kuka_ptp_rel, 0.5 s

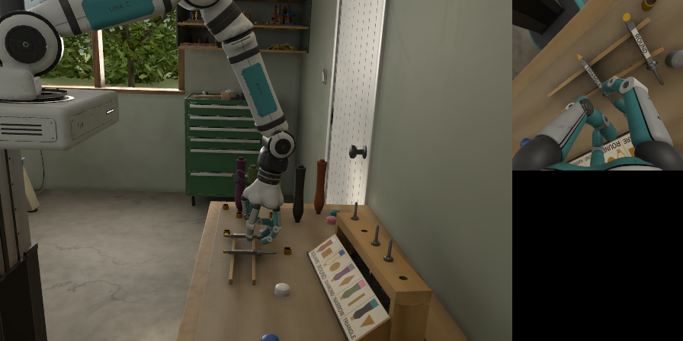R joints -20 62 93 8 37 14, 509 190 941, -22 1 -98, 98 0 -22, 54, tips 0 28 100, 23 -7 147, 23 31 146, -23 31 146, -23 -7 147. Torso joints 938. Base. Camera 494 -889 1418, 1 96 -27, 100 -1 3

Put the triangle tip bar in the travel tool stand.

PTP_REL {A1 -0.44, A2 1.64, A3 -1.29, A4 -0.04, A5 0.47, A6 0.21}
